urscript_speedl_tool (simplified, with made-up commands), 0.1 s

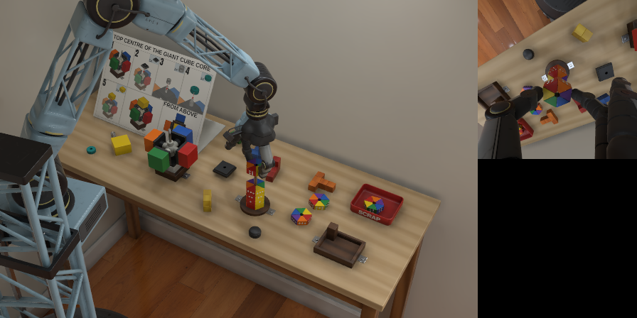R 50 1306 1488, 0 100 0, -48 0 87, 49, tips 0 -38 176, 30 107 171, 0 35 178, -30 97 175. Camera 1475, 0 66 76, 100 0 0

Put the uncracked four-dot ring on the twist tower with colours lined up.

speedl(in_tool([-0.002, -0.001, 0.034, 0.00, 0.00, 0.04]), a=5)
rq_move(197)
set_thumb([0.000, 0.000, 0.000])
set_index([0.000, 0.000, 0.000])
set_middle([0.000, 0.000, 0.000])
set_ring([0.000, 0.000, 0.000])
